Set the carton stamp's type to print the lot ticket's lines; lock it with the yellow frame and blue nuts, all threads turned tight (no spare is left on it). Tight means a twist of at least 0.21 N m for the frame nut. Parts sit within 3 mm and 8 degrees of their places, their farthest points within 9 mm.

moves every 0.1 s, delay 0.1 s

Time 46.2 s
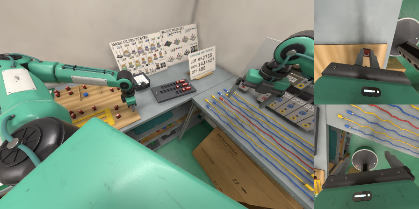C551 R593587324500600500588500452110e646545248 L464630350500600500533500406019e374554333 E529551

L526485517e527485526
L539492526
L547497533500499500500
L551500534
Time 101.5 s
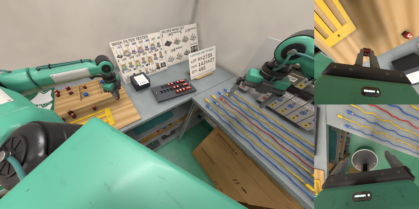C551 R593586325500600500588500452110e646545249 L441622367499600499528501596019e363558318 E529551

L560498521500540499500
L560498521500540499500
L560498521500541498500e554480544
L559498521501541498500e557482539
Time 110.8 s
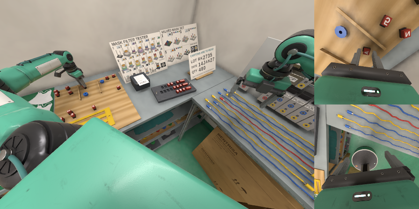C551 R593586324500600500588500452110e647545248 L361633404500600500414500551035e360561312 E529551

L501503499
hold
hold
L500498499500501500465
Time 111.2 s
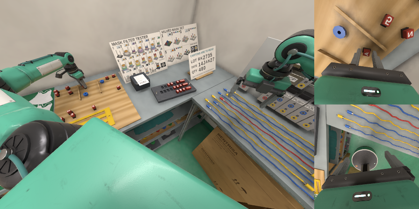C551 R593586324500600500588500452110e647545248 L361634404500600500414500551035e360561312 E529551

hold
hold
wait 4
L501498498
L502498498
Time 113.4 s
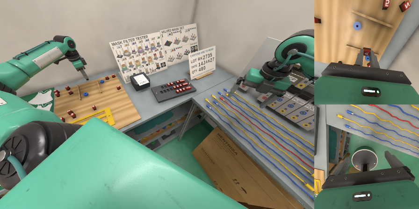C551 R594586324500600500588500452110e647545248 L384611403499600500450499587019e360560313 E529551

L563499496500541499500
L564499496499541499500
L564499495499541499500
L563499495500541499500e520486527
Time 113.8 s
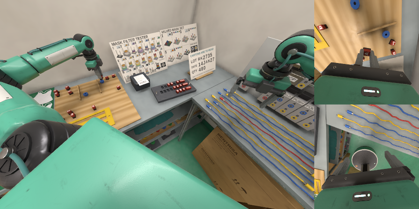C551 R593586324500600500588500452110e646545248 L407611402499600500502500600019e364557319 E529551

L563499496500541499500e522483528
L562498496500541499500e526482531
L563499496500542499500
L563499496500541499500
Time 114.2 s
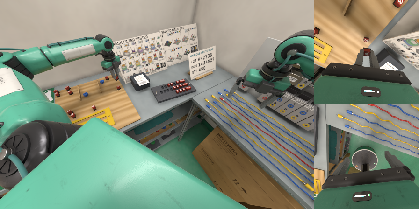C551 R593586324500600500588500452110e646545248 L434611401500600500559500581019e373550331 E529551

L563499496500541500500
L562499496500541500500e540486532
L563498496500541499500e542486530
L563498496500541499500e545489529
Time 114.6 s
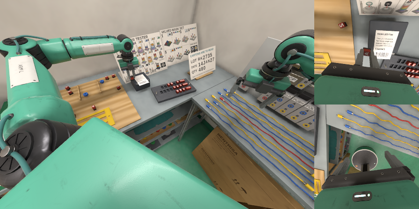C551 R593586324500600500588500452110e646545248 L461611399499600500595501531019e387544344 E529551

L563499496500541499500e547492527
L562499496500541499500e550494525
L562499496500541499500e553496523
L563498496500541499500e554497520
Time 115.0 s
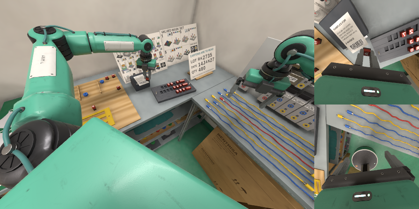C551 R593586324500600500588500452110e646545248 L488611398500600500596500471019e407540355 E529551

L562500496500541499500
L560504496501540499500
L552514496501535500500
L541524497500528500500
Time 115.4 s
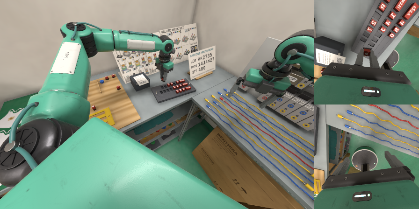C551 R593586324500600500588500452110e646545248 L517612397500600500556500417019e434542364 E529551

L524532498500517499500e529515505
L510533499501507499500
L501524499501502499500
L499513499
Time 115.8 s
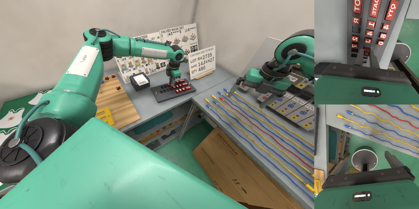C551 R593586324500600500588500452110e646545248 L527624396500600500538500407019e441546365 E529551

L499505499
hold
hold
hold
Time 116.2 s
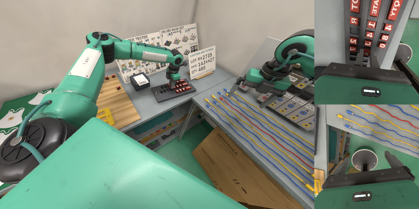C551 R593586324500600500588500452110e646545248 L527628396500600500537500407019e442548365 E529551

hold
hold
L499499500
hold
hold
L499499499
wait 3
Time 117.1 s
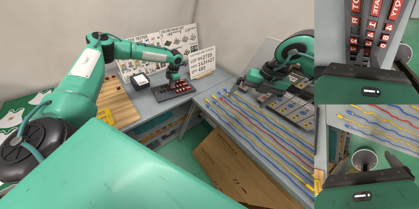C551 R593586324500600500588500452110e646545248 L526628397500600500537500407019e442548365 E529551

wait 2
L500500498
L500502498
L500503498
L500504499
L499505499
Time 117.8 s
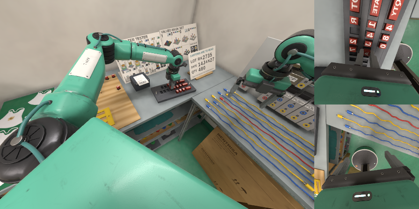C551 R593586324500600500588500452110e646545248 L527629396500600500537500407019e442549365 E529551

L499505499
L499504498
L500504498
L500503499
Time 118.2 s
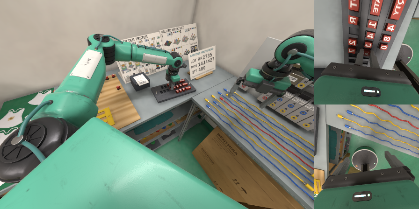C551 R593586324500600500588500452110e646545248 L527632396500600500537500407019e442550365 E529551

hold
L499500499
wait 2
L499500499500500501513
hold
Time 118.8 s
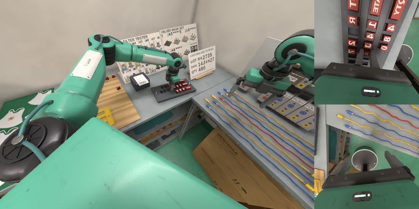C551 R593586324500600500588500452110e646545248 L527633396500600500537500407019e442551366 E529551

hold
hold
L500496499
L500493499
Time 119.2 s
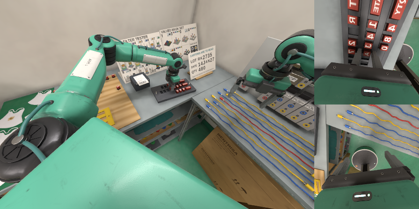C551 R593586324500600500588500452110e646545248 L527633396499600500537501407032e442551366 E529551

L498484499
L494472499500501499500e494488499
L484464498500503499503e483482497
L469462497500506500500
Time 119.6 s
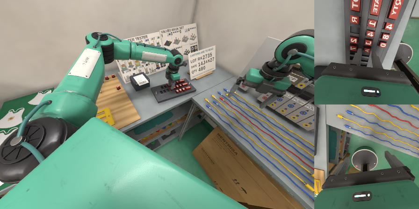C551 R593586324500600500588500452110e646545248 L526626396500600500537500407032e440548365 E529551

L455469497500508500500
L445481497499510500500
L439492497499511500500e449500486
L437497497500512500500e448500482
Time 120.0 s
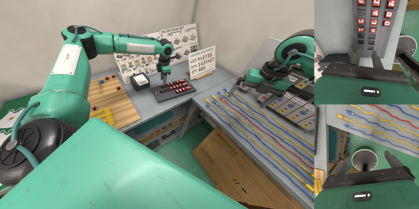C551 R593586324500600500588500452110e646545248 L505614395500600500524500403035e416542360 E529551

L437498496500512500500
L437498496500512501500
L437499496500512501500
L438499496500512500500
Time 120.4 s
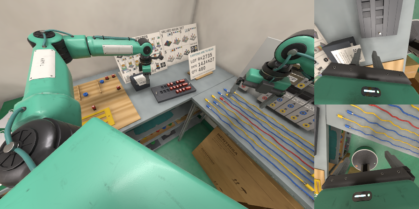C551 R593586324500600500588500452110e646545248 L481613394500600500508500400035e399544352 E529551

L438499496500512500500
L438499496500512501500
L438499496500511501500
L438498496500511500500
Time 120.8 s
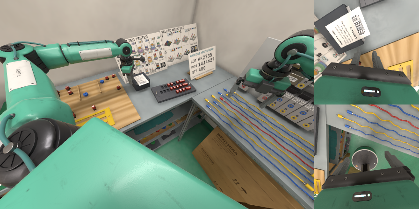C551 R593586324500600500588500452110e646545248 L455614393500600501490501400035e379550338 E529551

L438498496499512500500
L438499496500512500500
L438499496500512501500
L438499496500512501500
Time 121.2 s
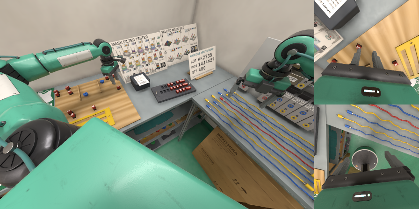C551 R593586324500600500588500452110e646545248 L424614392501600500471500404035e363557318 E529551

L438498496500512500500e484513470
L438498496500512500500e487515471
L438498497500512501500
L439498497501512501500
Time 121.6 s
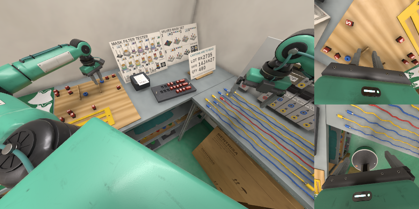C551 R593586324500600500587500452110e646545248 L400613391500600500457500410035e358561308 E529551

L438500496500512501500
L438498496500512500500
L438498496501512500500e496507487
L438499496501512501500e498507492
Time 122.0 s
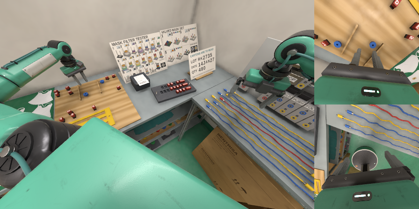C551 R593586324500600500588500452110e647545248 L370613390500600500440500420035e354566297 E529551

L442505497500511501500
L449515497500510500500
L462525497501508500500
L476530499501505501500
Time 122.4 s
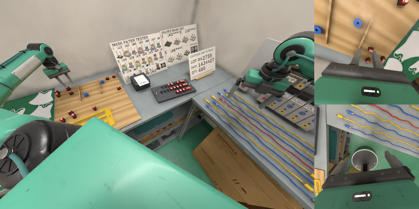C551 R594587325500600500588500452110e647545249 L349618389501600499429500430035e354567296 E529551

L488527499
L497518499
L501509499
L501502499
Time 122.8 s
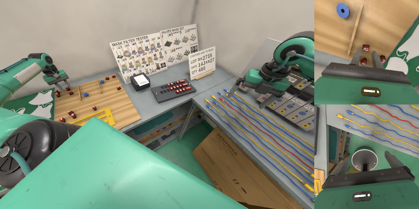C551 R594587324500600500588500452110e647545248 L342629389500600500426500433035e354566296 E529551

hold
hold
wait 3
L502499498
hold
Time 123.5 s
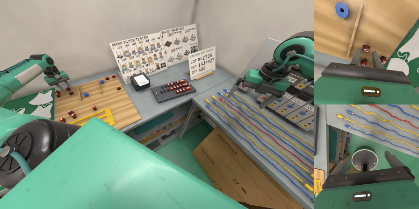C551 R594587324500600500588500452110e647545248 L342630389500600500426500433035e354566296 E529551

hold
L500498499
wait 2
L501501499500498500500e501504501
L501504499500496500500e501503503
L500507498500496500500
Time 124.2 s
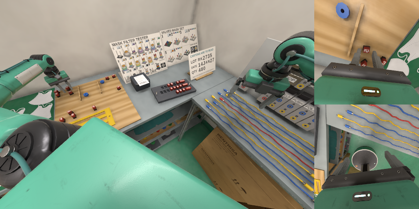C551 R594587324500600500588500452110e647545248 L343630389500600500427500432035e354567296 E529551

L500508498500497500500
L500507499
L501504499
L501501499
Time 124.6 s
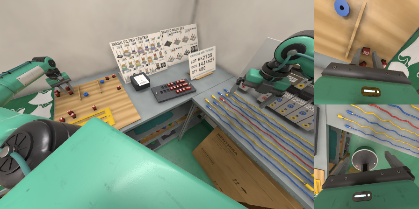C551 R594586325500600500588500452110e647545248 L342634389500600500430500429035e354567297 E529551

hold
hold
L500499499500500500465
hold
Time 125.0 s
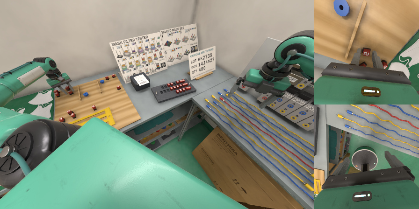C551 R594586324500600500588500452110e647545248 L343634389500600500430500429035e354567297 E529551

hold
hold
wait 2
L501495498
L501490498
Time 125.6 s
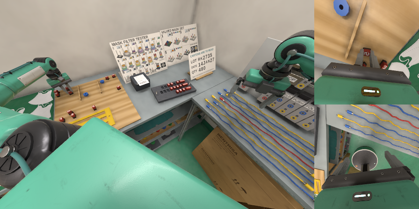C551 R594586324500600500588500452110e647545248 L342634389500600500430500429019e354566297 E529551

L502478499501499500500
L507467499
L520460500500496500500
L536459502499493500500e502501505
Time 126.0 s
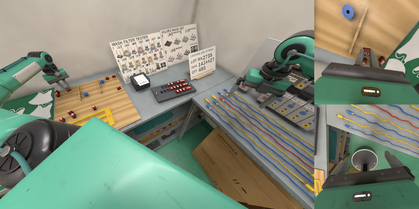C551 R594586324500600500588500452110e647545248 L345624389500600501431500428019e354566295 E529551

L550465503499491500500
L559475504500489500500
L563487503500488500500
L563495503500487500500
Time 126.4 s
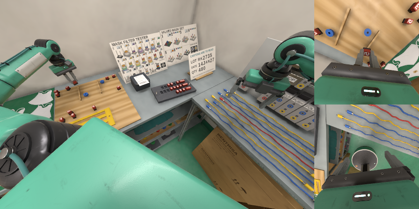C551 R594587325500600500588500452110e647545248 L366612391499600500442500418019e354566297 E529551

L563499504499487499500
L563500504499488499500e510494525
L563499504500488499500e511492527
L563498504501488500500e513488529
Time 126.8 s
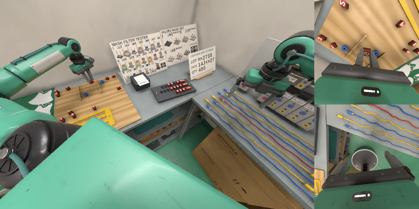C551 R593586324500600500588500452110e647545248 L393611393499600500458500409019e357563305 E529551

L563499503500488500500
L563499503500487500500
L563499503500487499500
L563499504500488499500
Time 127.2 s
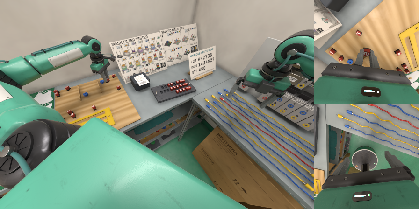C551 R593586324500600500588500452110e646545248 L420611395499600500476500403019e363557318 E529551

L563499504500488500500
L563499504500487500500e533484538
L563499504500487500500e536484537
L562498504501488500500e540485536
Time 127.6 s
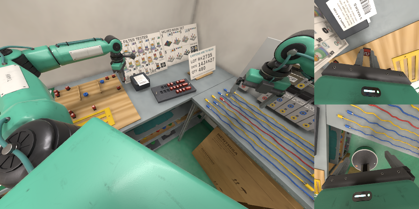C551 R593586324500600500588500452110e646545248 L447611397499600500494499400019e375551334 E529551

L562499503501488500500e542488534
L562498504500487499500e546489533
L563498504500487499500e549490531
L562499504501488500500e553491529
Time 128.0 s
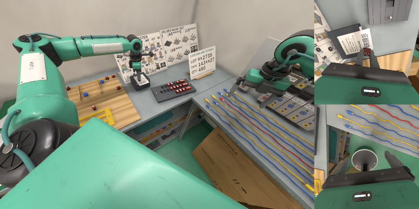C551 R593586324500600500588500452110e646545248 L477611399500600499515500401019e398544351 E529551

L563500504501488500500e555494526
L562503503500488500500e556498523
L555514503500489500500e553504519
L545525502501491499500e544509514
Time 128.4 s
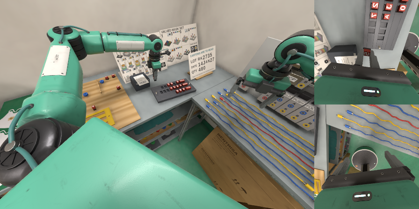C551 R593586324500600500588500452110e646545248 L500612401499600499530500405019e415542359 E529551

L528532501501495499500e530513509
L512533500501498499500
L502525500
L499514499500500500500
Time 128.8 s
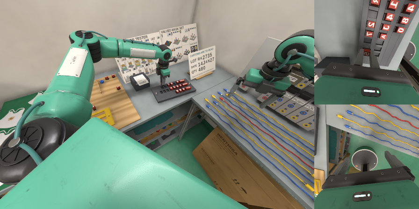C551 R593586324500600500588500452110e646545248 L511626402500600500537500407019e428547363 E529551

L499505499
hold
hold
L500498499
hold
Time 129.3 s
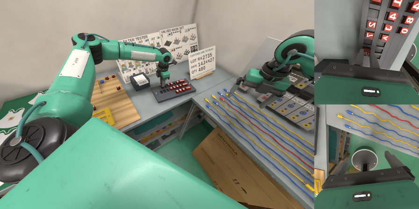C551 R593586324500600500588500452110e646545248 L511628402500600500537500407019e429549364 E529551

hold
L499499499
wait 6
L499500499
L499501498
L499503498
L500504499
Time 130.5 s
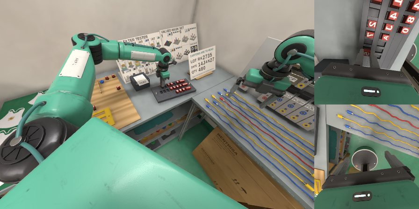C551 R593586324500600500588500452110e646545248 L510629402500600500537500407019e429549364 E529551

L500505499
L500505499
L499505499
L499504499
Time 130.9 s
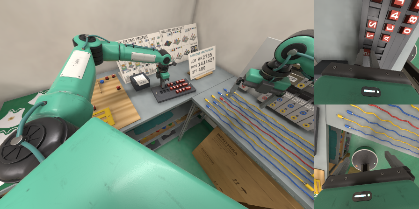C551 R593586324500600500588500452110e646545248 L510632402500600500537500407019e429551364 E529551

L500503499
hold
hold
hold
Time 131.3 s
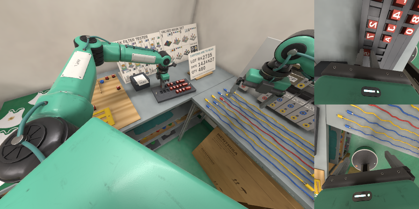C551 R593586324500600500588500452110e646545248 L511633402500600500537500407019e429551364 E529551

L499500499500500500513
hold
hold
hold
L500496498
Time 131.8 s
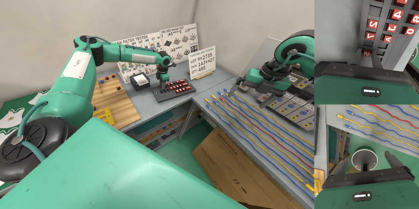C551 R593586324500600500588500452110e646545248 L510633402500600500537500407032e429551364 E529551

L500492498
L500484499
L500472499e500488499
L497464499500499500503e497484498
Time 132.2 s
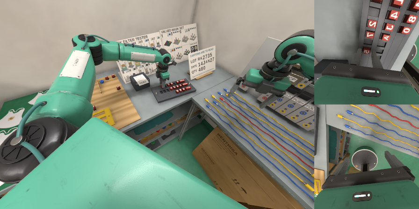C551 R593586324500600500588500452110e646545248 L510629402500600500537500407032e428550364 E529551

L490462498500497500500e490483496
L475469497500495500500
L457481497500491500500
L444491496500488500500
